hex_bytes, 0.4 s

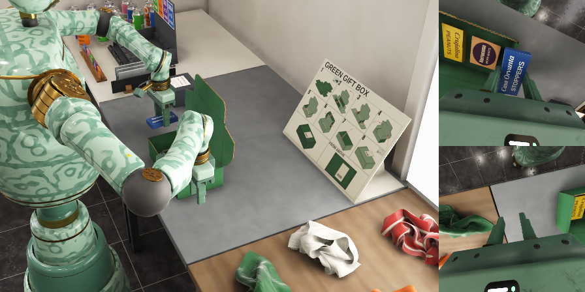R -62 914 1048, 0 100 1, -45 -1 89, 32. L -191 951 1465, 0 100 -2, -54 1 84, 44. Base. Camera 1903, 0 59 81, 100 1 0

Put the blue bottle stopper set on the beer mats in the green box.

800800800800800800B5C77340F8BF7F47ED9289EF800800800
